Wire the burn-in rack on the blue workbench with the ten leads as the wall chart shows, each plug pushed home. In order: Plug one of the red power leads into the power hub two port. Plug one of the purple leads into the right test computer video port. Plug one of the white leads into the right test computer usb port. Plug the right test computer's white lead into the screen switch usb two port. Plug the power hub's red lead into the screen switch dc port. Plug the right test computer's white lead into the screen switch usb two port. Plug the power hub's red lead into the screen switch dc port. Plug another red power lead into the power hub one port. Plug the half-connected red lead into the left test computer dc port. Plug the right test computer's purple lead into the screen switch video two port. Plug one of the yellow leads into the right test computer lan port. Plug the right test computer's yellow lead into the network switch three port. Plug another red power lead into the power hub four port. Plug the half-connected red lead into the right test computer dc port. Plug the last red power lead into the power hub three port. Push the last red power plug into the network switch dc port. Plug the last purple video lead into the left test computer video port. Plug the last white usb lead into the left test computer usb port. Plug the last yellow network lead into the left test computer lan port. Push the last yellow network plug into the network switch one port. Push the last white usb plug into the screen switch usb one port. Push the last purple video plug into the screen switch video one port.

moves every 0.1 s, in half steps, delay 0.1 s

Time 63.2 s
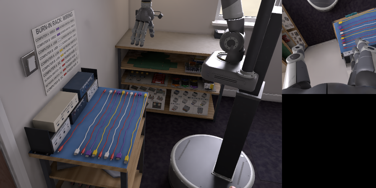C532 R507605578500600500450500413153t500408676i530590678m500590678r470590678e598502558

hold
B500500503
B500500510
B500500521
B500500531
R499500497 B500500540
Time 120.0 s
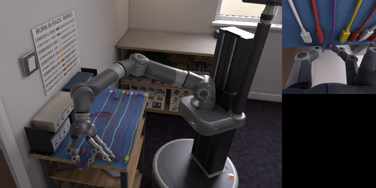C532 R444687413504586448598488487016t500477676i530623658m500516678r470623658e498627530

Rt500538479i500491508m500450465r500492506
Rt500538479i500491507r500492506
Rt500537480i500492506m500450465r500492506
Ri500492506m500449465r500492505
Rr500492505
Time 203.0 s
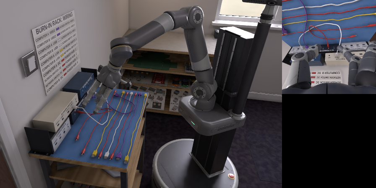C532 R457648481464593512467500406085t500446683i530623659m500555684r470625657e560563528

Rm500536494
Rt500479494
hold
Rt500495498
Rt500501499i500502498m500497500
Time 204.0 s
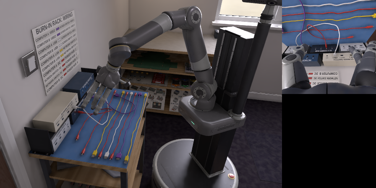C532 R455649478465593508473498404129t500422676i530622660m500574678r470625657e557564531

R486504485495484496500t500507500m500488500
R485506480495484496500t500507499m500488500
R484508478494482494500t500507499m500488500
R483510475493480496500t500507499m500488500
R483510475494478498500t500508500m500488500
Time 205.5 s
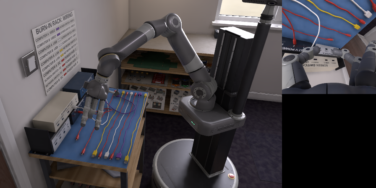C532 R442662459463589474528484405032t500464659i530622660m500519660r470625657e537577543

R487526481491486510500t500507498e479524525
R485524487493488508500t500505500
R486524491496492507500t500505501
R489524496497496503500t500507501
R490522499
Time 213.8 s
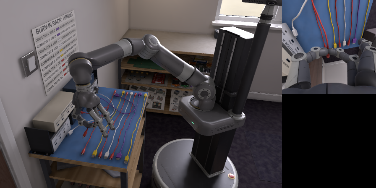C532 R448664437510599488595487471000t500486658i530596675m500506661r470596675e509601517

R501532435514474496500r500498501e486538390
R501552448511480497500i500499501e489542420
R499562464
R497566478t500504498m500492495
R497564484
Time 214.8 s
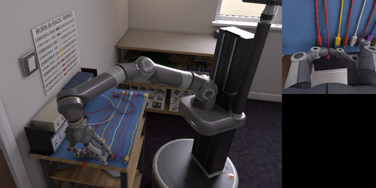C532 R447687419514599498598486484000t500486658i530596676m500506661r470595676e504618493

Ri500506497m500494496r500507496
Rt500504498i500504498m500493496r500505498
Rt500503498i500501500m500494496r500502499
Rt500503499i500502499m500495497r500502499
Ri500503498r500503498
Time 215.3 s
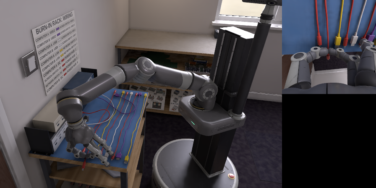C532 R447687419514599498598486484000t500486658i530602673m500506661r470601673e504618493

Ri500504498r500504498
Ri500503498r500504498
Rt500501499i500506496m500498497r500506496
Rt500497499i500513491m500505498r500513491
Rt500494500i500515489m500510499r500515489
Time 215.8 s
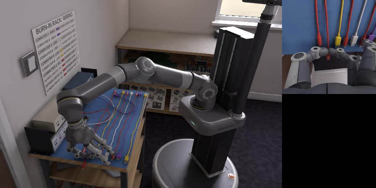C532 R447687419514599498598486484000t500486658i530611667m500507660r470610668e504617494

Rt500494500i500512491m500511500
Ri500508493r500508494
Ri500505496m500503500r500505496
hold
R500498500
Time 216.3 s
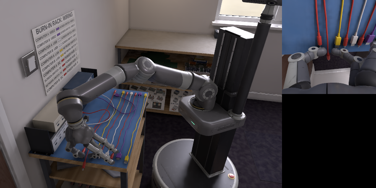C532 R447687419514599498598486484014t500480658i530625657m500517660r470624657e504617494

R500482500
R499464496499500502500
R497458476501498509500
R494462456503500516500
R497472453504500518500
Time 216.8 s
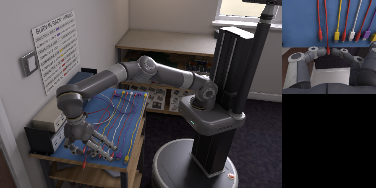C532 R446679414508600499598492484014t500480658i530625657m500517660r470625657e507615488

R497480463503500516500
R496490480501500509500
hold
hold
hold
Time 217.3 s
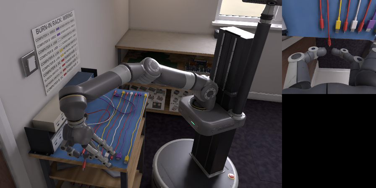C532 R445676409500600501599500484014t500480658i530625657m500517660r470625657e510614483

hold
Rt500493507m500507506
Rt500473519m500528518
Rt500446521m500554520
Rt500439512m500562510
Rt500454501
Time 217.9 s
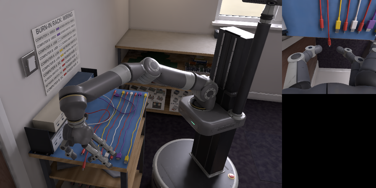C532 R445676409500600500599500484089t500445679i530625657m500557681r470625657e510614483

Rt500473495m500522496
Rt500488496
hold
Rt500501499m500498499
R500500500497500501500t500510500m500489500e494502513
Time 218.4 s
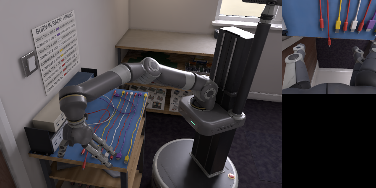C532 R445676409500600500599500484153t500409676i530625657m500590678r470625657e510614483

R499500502494500500500t500511500m500488500
R499502504492498499500t500511500m500489500
R501502503492498499500t500508499m500489499
R501502503490498499500t500507499m500489499
R500502506487500500500t500506500m500489500
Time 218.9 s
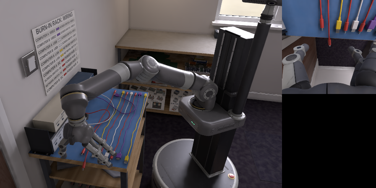C532 R445677410500600494599499485124t500424676i530625657m500571678r470625657e507613491

R500504506487498500500t500506499m500487500
R501502504485498499500t500507500m500487501
R501504504485498499500t500508500m500488500
R499504508484498499500t500509500m500488500
R499504508481498500500t500509500m500488500
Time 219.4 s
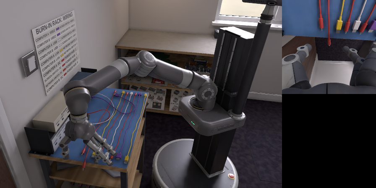C532 R445678411500598482599497487097t500433676i530625657m500553678r470625657e504612503

R500504506481498500500t500510500m500488500
R500504506484498499500t500510500m500488500
R500506506484498499500t500510500m500488500
R500506506482500498500t500509500m500488500
R500504506482500498500t500511500m500488500
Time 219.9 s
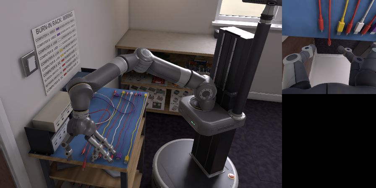C532 R445679412501594466599495489065t500446676i530625657m500535678r470625657e502614517

R500504506484498499500t500511500m500489500
R500504506485498499500t500512500m500495500
R500504506485498499500t500512500m500496500
R501504504486500497500t500513500e492524535
R501504504490500499500t500513500
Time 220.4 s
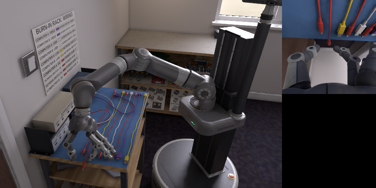C532 R445680413502588453599493491038t500462676i530625657m500523678r470625657e500619528

R501502503490498499500
R499502502492500499500t500507498i500497503m500487496r500498502
R499502504494500500500t500503500i500500501m500499500r500501500
R501502503494500500500t500506498i500499501m500494498r500499501
Rt500503500i500501499m500506501r500500499
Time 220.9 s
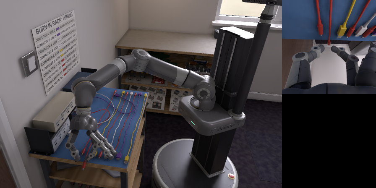C532 R445681414503584446599491492020t500474676i530624657m500517677r470625657e500622533

R499502502498500499500m500505501
Rt500500501i500503497r500504496
Rr500505496
hold
hold
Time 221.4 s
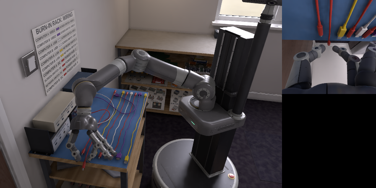C532 R445681414503584445599491491022t500476676i530623659m500521678r470623659e500623533

R501512498502500501500r500501499
R501526496504500499500
R502530494507500498500
R502524494506500500500
R501514498
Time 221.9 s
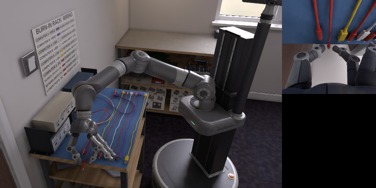C532 R446686413503586448599491491022t500476676i530622659m500522678r470624657e499624530

hold
hold
hold
hold
Rt500505500m500495500
Ri500502498
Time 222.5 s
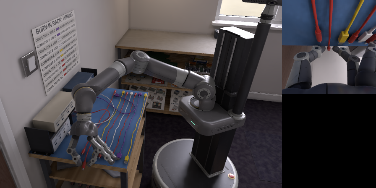C532 R446687413503586449599491491021t500477676i530623659m500521678r470624657e499624530

Rt500505500m500495500
Rt500506500m500495500
Rt500506499m500495500
Rt500507499m500495500
Rt500507499m500495500
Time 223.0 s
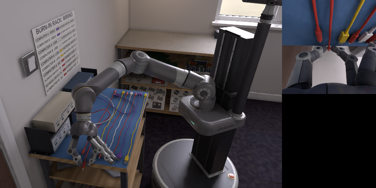C532 R446687413503586449599491491010t500481676i530622659m500515678r470624657e499624530

Rt500508497m500489495r500499501
Rt500521489i500499501m500468482r500496504
Rt500533481i500495504m500453467r500493506
Rt500536478i500491507m500450463r500491507
Ri500491507m500450463r500491507
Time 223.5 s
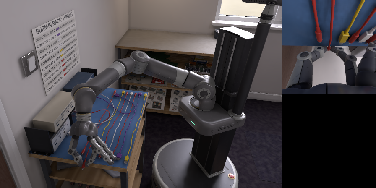C532 R446687413504586449599491491005t500485675i530621660m500512677r470618663e499624530

Rr500494504
Ri500492506r500497502
Rt500534480m500449463
Ri500510491r500508494
Ri500515486r500508494
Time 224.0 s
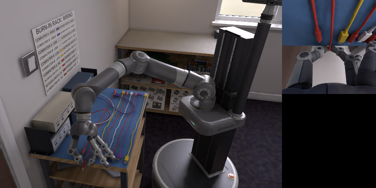C532 R446687413504586449599490491004t500485675i530618663m500513677r470606672e499624530

Ri500517483r500508494
Ri500506494r500508494
Ri500497503
Ri500493508r500508494
Ri500494507r500508494
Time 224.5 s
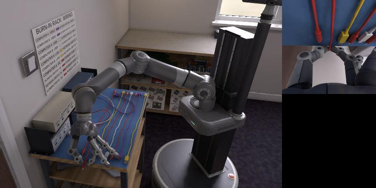C532 R446687413503586449599491491004t500485675i530630651m500513677r470610669e499624530

hold
hold
hold
hold
R499478504
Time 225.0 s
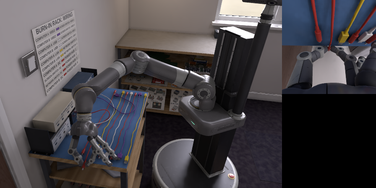C532 R446687413503586449599491491004t500485675i530625656m500513677r470616665e499624530

R500454506502500501500e508478496
R501428509505502504500e514464496
R501420515508508503500
R501424540511524499500
R499438567514540496500
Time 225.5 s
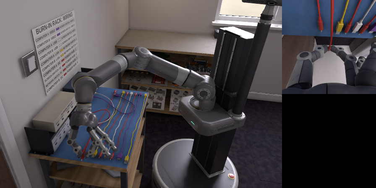C532 R446671416499588452599493486004t500485675i530625656m500513677r470616665e504612531

R498452583515550494500
R496462587515554492500
R496470589513556492500e546444532
R496474589509558492500e546452534
R496478589504556495500e550454540
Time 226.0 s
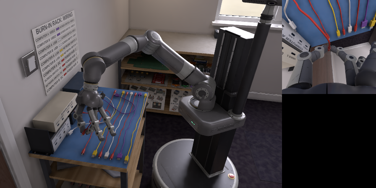C532 R444660440484593468579492439004t500485675i530625656m500513677r470616665e517595541

R498482588498554499500e555456544
R498488583496552505500e562458548
R499492580494550511500e566460543
R499498573493550515500
R499500571492548518500
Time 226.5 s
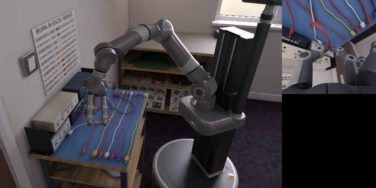C532 R443656464466591477539491408004t500485675i530625656m500513677r470616665e535583553

R499502567493546521500
R499504567497544522500
R500504563499544523500e570450473
R496506562499544523500
R481514551502534520500
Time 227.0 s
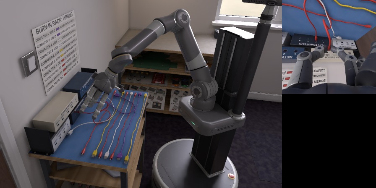C532 R442657482441580493498490401004t500485675i530625656m500513677r470616665e554569549

R466522533505520516500
R461524516507510511500
R468520508506502506500
R480510502503500503500
hold
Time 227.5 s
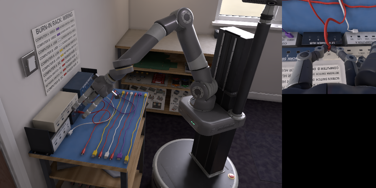C532 R434662490432573505485493401004t500485675i530625656m500513677r470616665e550569543

hold
R501500498
hold
hold
R489502501501498504500
R481504500502496507500
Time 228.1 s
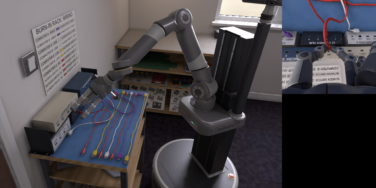C532 R433662490432573505485493401004t500485675i530625656m500513677r470616665e549570543

R478504501501496504500
R482500503
R484500503499500502500
R484500503
R482500503
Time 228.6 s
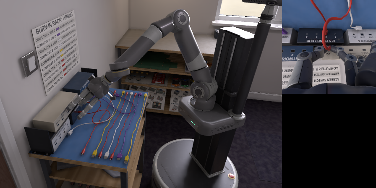C532 R428663490429571504487493401004t500485675i530625656m500513677r470616665e546571543

R480502502
R478504503
R473504504
hold
Rr500508493
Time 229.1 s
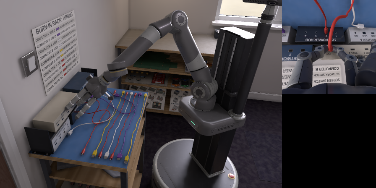C532 R426663490429571504488493401004t500486674i530625656m500513677r470616664e544572544

hold
hold
R487504502r500507493
R494502500r500507493
R500502500r500506494e499502504
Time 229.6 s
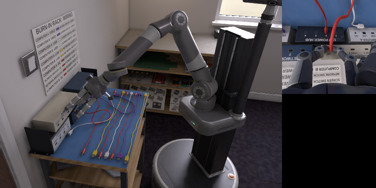C532 R426663490429570504487493401004t500486674i530625656m500513677r470621660e545572543

R503502499
R504502499
hold
hold
Rt500518492m500471485r500503498
Rt500501500m500499500r500501500
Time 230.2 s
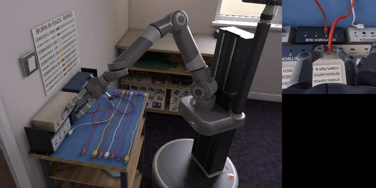C532 R426663490429570504487493401004t500486674i530625656m500513678r470622659e545572544

Rt500499500m500501500
Rt500498500m500502500r500499501
Rt500498499m500501499
R501500498
Rt500499499
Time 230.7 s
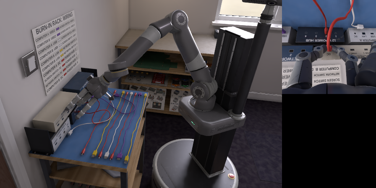C532 R427663490429570504487493401011t500482675i530625656m500516678r470622659e545572544

Rm500501500
R507492498
R518478497
R534464494
R551456494m500501500
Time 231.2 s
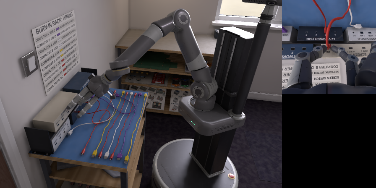C532 R431658489429570504488493401012t500481674i530625656m500517678r470622659e551569543

R562456491501500492500t500499501r500501499e563472489
R569460489503502478500i500500501m500501500r500502498e544484502
R560474490502502467500t500498501
R547488490502502461500t500499501
R534498492502502461500r500503497
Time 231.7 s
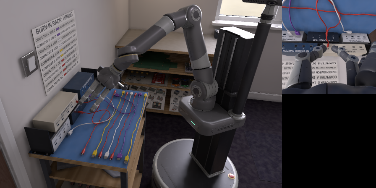C532 R448650487445583506486497401015t500480675i530625656m500518678r470622660e559565543

R523500493500502468500m500501500
R514500496500502481500r500504496
R505500497501502492500
hold
hold
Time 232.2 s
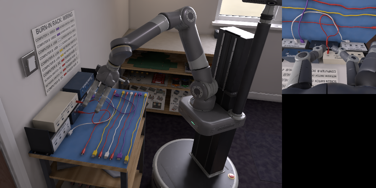C532 R451650486458591507484500401016t500480676i530625657m500519678r470622660e555567543

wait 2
Rt500499500
Rt500489504m500510504
Rt500466508m500533507
Rt500443504m500556503
Rt500444498m500559496
Rt500456492m500541493
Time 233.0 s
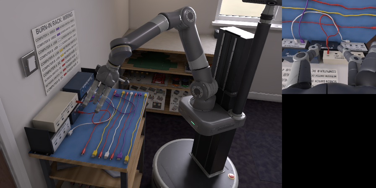C532 R451650486458591507484500401097t500441684i530625657m500561685r470622660e554567543

Rt500475493
hold
hold
R497500495t500502499m500496500r500503497
R495502490498498499500t500511499m500488500
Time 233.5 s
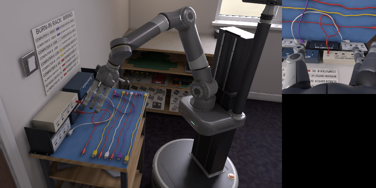C532 R451650486458591507484500401153t500408676i530625657m500590678r470622660e554568543

R492502485499498497500m500488500
R493502483499498497500t500510499m500489499
R490502480497496497500t500508500m500489500
R489502477497496497500t500508500m500489500
R487504475497496497500t500507500m500488500
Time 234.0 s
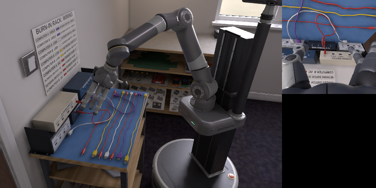C532 R449651481460592504487499401125t500423676i530625657m500571678r470621661e548570542

R489506471497496497500t500507500m500489500
R487504468497496497500t500507500m500488500
R485504468497494497500t500508500m500488500
R485506468496494494500t500509500m500488500
R485506470496496494500t500509500m500488495
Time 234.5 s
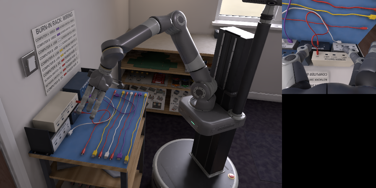C532 R445652472465594499492496400094t500434676i530625657m500551678r470621661e540574540

R483510469497496497500t500509499m500488489
R482514471497494497500t500510499m500487483e464524494
R480520477495496496500t500510500m500489487
R480524483495496496500t500510499m500490493
R482526485497496497500t500512492m500490498
